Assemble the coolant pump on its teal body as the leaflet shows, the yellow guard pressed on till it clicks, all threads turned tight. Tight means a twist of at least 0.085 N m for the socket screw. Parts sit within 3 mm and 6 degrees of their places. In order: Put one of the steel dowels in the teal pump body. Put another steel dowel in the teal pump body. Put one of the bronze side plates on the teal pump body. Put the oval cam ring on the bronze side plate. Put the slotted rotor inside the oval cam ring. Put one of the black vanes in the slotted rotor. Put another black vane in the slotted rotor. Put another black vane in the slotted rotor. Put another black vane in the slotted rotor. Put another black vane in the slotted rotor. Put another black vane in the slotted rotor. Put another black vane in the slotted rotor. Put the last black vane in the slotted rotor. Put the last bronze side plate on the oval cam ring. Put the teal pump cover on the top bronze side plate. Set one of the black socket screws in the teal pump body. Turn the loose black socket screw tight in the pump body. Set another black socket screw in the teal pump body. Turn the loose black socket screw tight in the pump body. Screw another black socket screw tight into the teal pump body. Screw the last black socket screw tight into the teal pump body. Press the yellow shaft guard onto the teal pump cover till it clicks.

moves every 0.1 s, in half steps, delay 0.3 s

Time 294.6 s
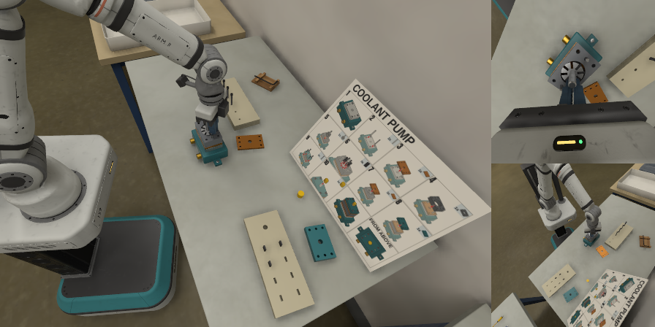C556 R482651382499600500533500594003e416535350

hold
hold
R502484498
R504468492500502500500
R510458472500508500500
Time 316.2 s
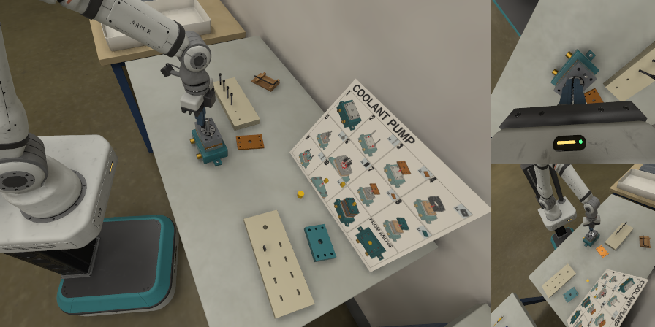C556 R472645385500600500533500594003e407531348

R498506500494500486500
R500506500
R500504500
R500502502
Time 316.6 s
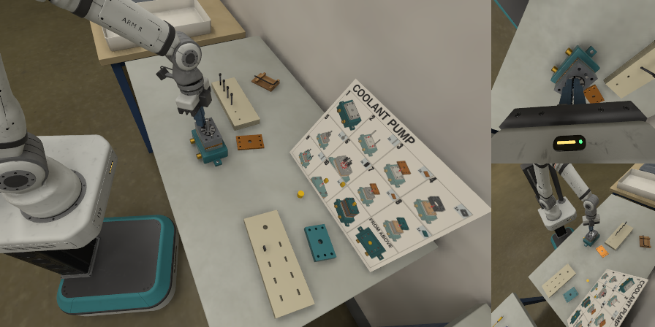C556 R472646385511599496533500594003e405530348

hold
R500502504
R500502504502500500500
hold
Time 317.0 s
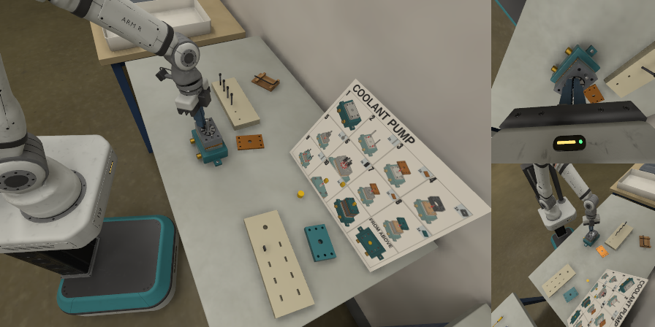C556 R473647385512599495533501594003e404530349

R496504502
R494504502500500502500
R494506500502500508500
R498508498504500514500
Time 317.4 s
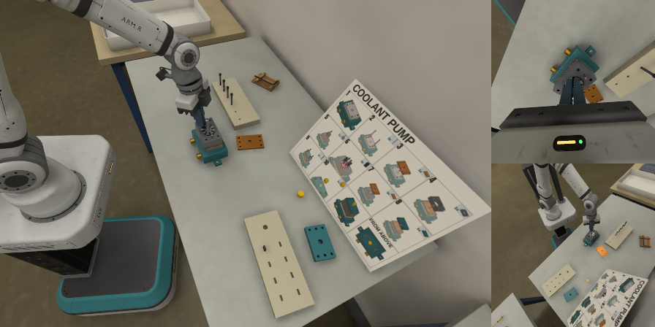C556 R472647385512599496533500594003e404530349

R500508498
hold
hold
R502498498504500508500
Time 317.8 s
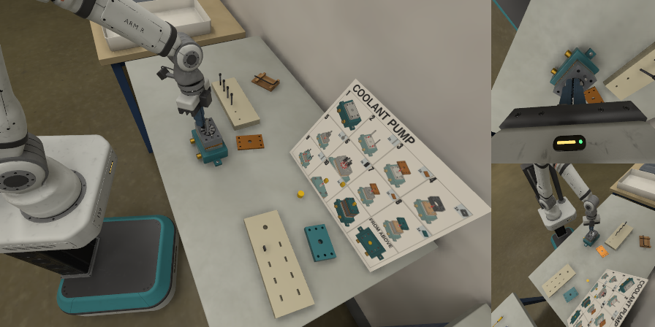C556 R472647386507600498533500594003e405531349

R504490496506500514500
R504488498504500510500
R500494500
hold
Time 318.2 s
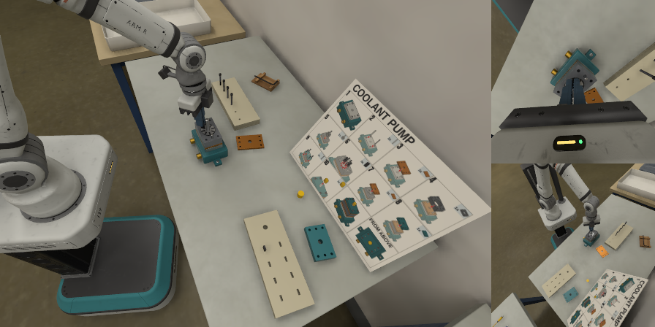C556 R472646385503600499533500594003e406531349

hold
hold
hold
hold
R500502498498500494500
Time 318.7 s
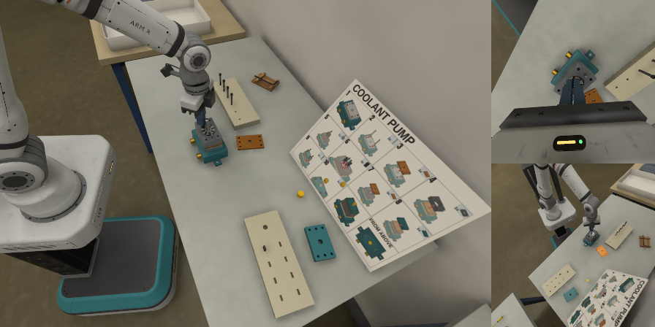C556 R473645385500600500533500594003e407531348

R498504498494500484500
R498506498492500480500
R498506500496500486500
R500506500
R500504500
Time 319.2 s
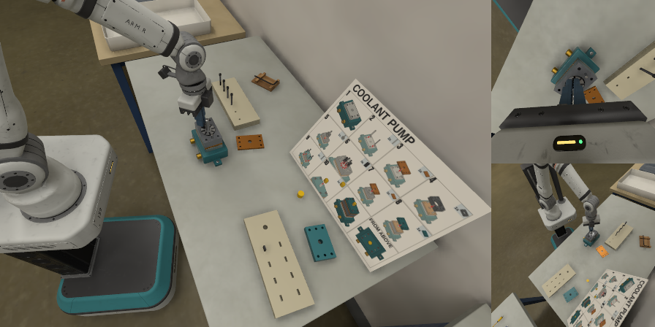C556 R472646385508600497533500594003e406531348

R500502502
hold
R502502504
R502504504500500500500
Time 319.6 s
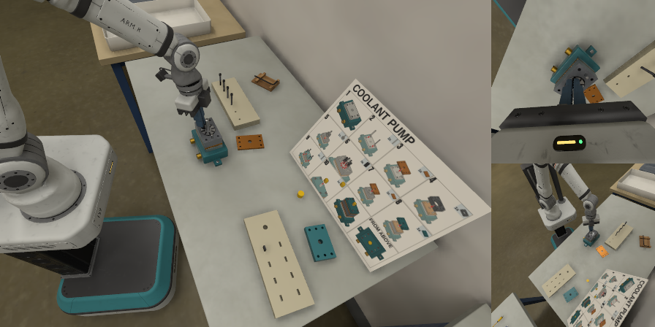C556 R472647385512599496533500594003e404530348

R500504504
R496504502
R492504502
R492506500502500508500
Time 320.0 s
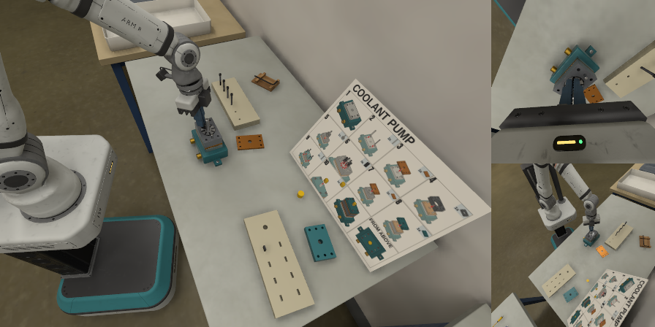C556 R473647385512599496533500594003e404530349

R498508500504500514500
hold
R498508500502500504500
hold
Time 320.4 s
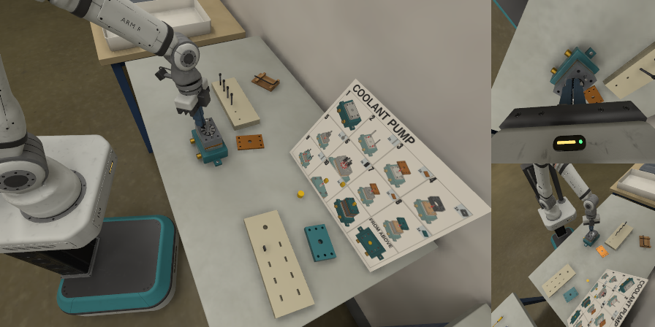C556 R472647386509600497533500594003e404530349

hold
R502498498500500508500
R504490496502500514500
R504488498504500512500
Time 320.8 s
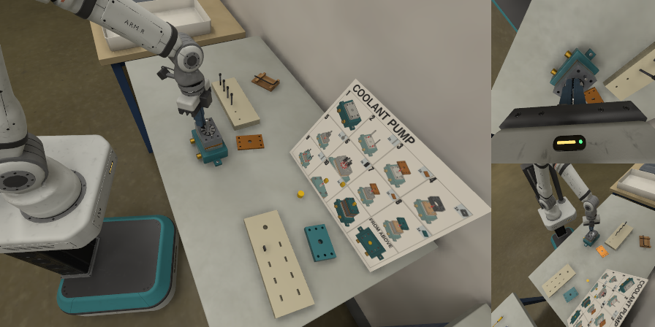C556 R472647385507600498533499594003e406531349

hold
hold
hold
hold
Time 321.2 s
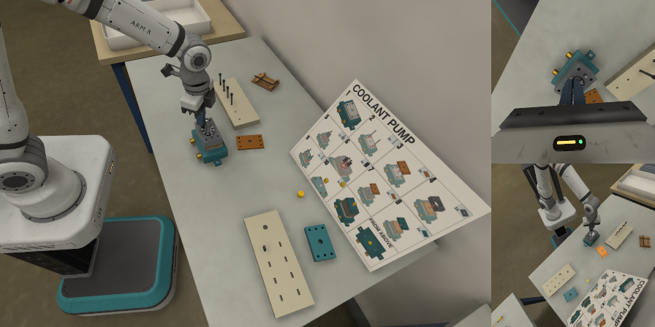C556 R472645385499600500533500594003e407531348

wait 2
R500502498496500492500
R500506498492500482500
R500506498492500478500
R500506500496500486500
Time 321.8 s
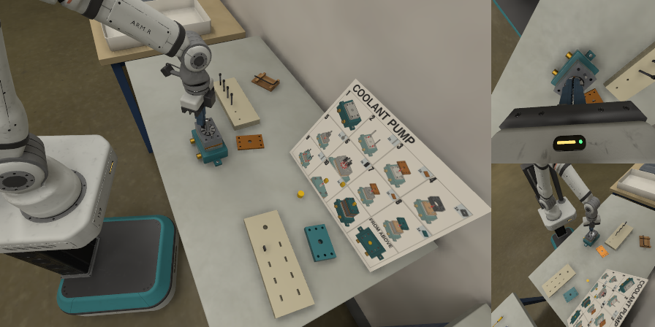C556 R473645385500600500533501594003e408531348

R500506500
hold
R500502502
hold
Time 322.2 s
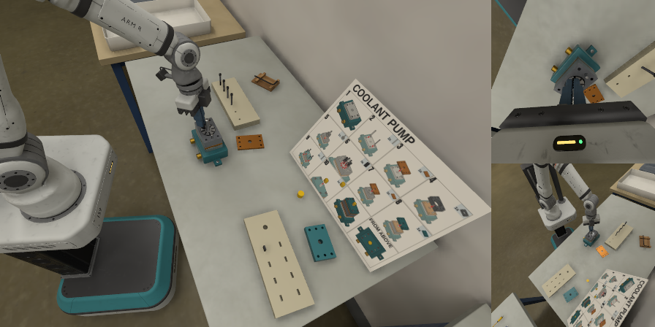C556 R473647385512599495533501594003e404530348

R502502504
hold
R500504502
R494504502
R490504504
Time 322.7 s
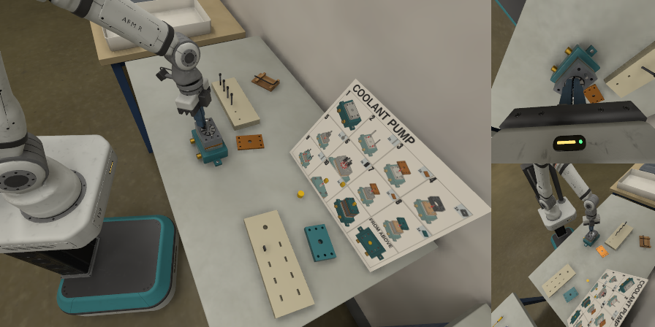C556 R473647385512599495533501594003e405530349

R490506502502500506500
R496506498504500512500
R500508498504500512500
hold
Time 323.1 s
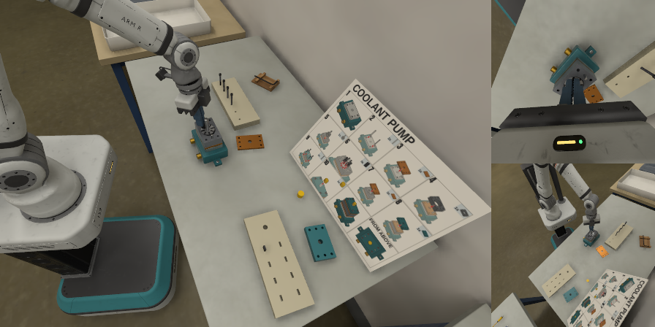C556 R472647386512599495533501594003e404530349

hold
R498502498500500502500
R498496498500502504500
R500492500502508508500
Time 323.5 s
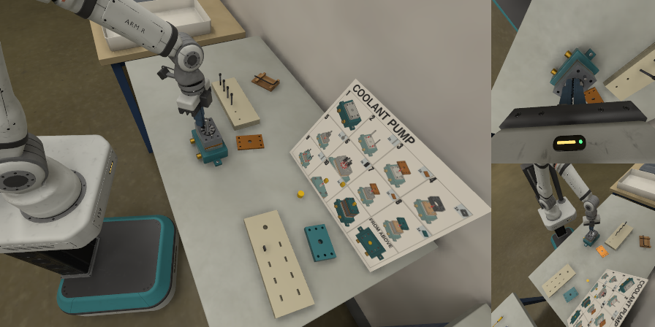C556 R472647386507600498533500594003e406531349

R504492502506512512500
R506496500504508510500
hold
hold
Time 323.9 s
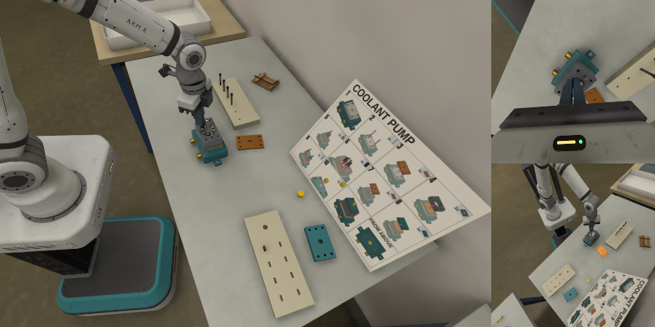C556 R472646386502600499537500593003e406531348

hold
hold
hold
hold
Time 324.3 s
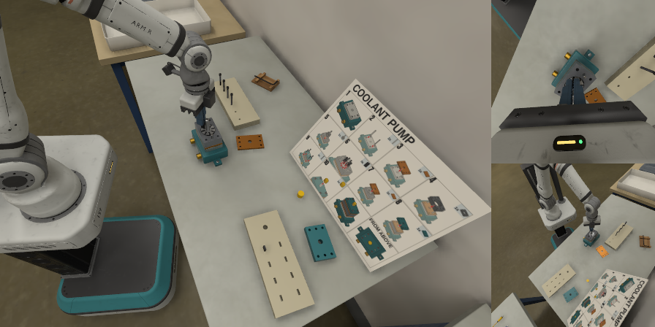C556 R472645386499600500539501592003e408531349

R500500502498500492500
R502504502492500480500
R502506504490500478500
R502506502
R500506500
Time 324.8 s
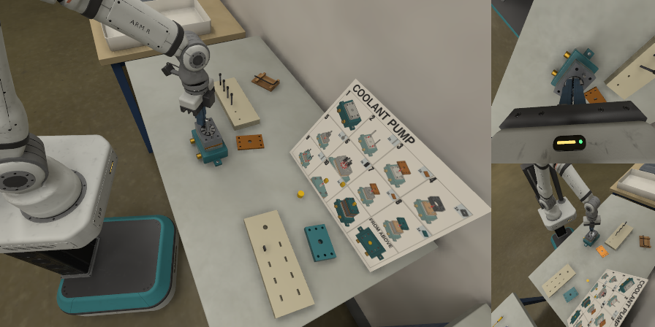C556 R473646386503600498539500592003e407531349

hold
R498502498
R498502496
hold
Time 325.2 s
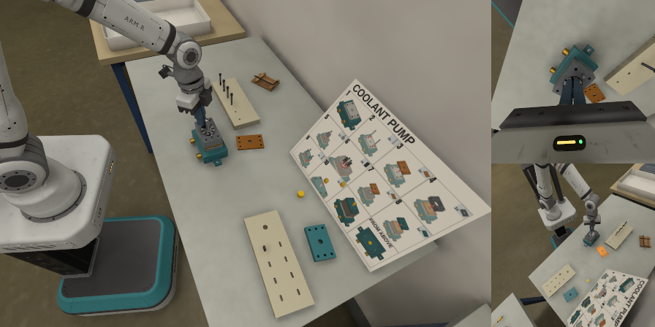C556 R473647386511599495539500592003e405531349

R498502496
R498502500
R494502502
R494502504502500504500
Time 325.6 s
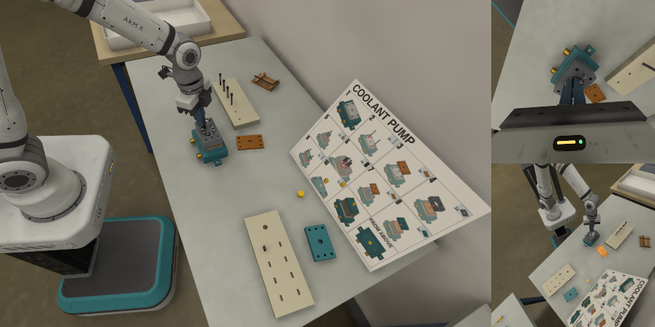C556 R473647386511599495539500592003e405531349

R498504502504500510500
R502504500504500512500
hold
hold
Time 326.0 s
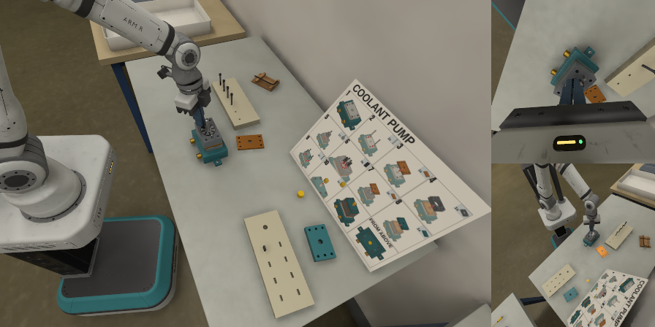C556 R472647386509599496539500592003e405531349

hold
hold
hold
R502502498504500506500
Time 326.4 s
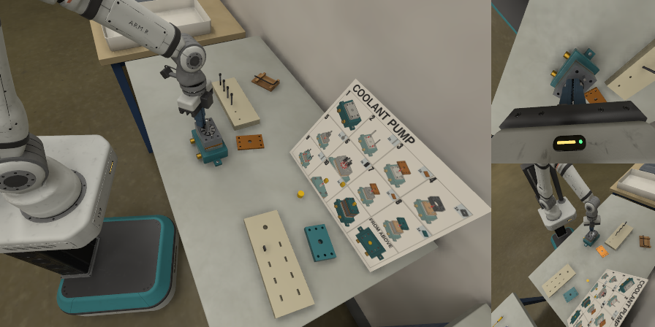C556 R472648386505600497539501592003e407531349

R504504498506500512500
R504506498504500510500
R500508498
R498508500
R500508500
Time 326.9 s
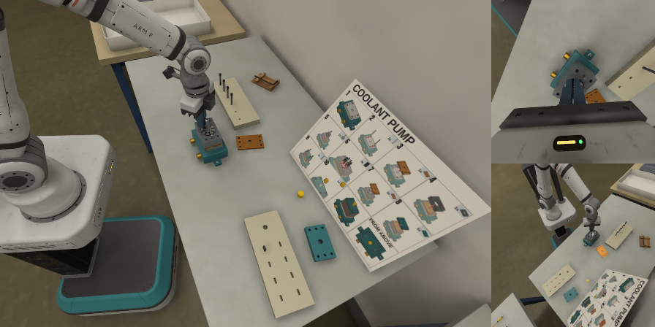C556 R473648386500600500539500592003e409532349

R500510500
R500508500500500500510
R500504500500500500508
hold
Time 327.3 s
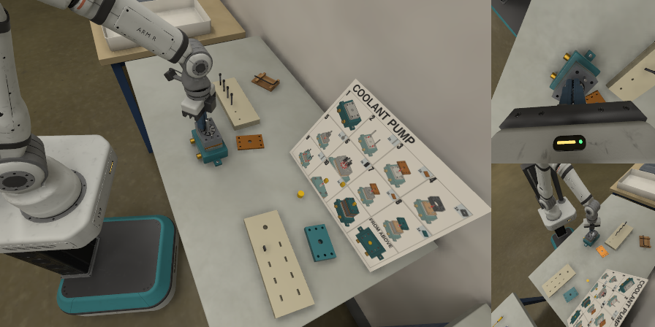C556 R473650386499600500539500592003e410533350

hold
hold
hold
hold
hold
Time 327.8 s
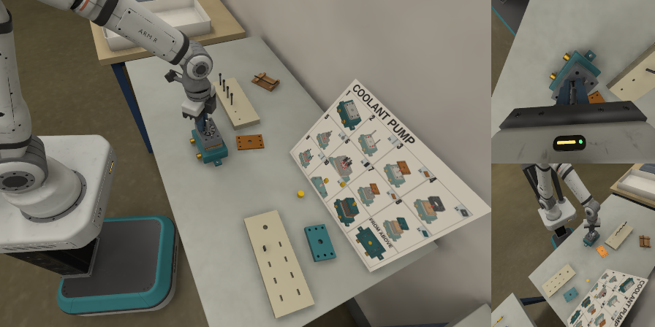C556 R473651386499600500539501592011e411533350

R500484500
R500466498500502500500
R500442498500506500500
R502424496500510500503
R508408486500514500500
R516402472500516500500
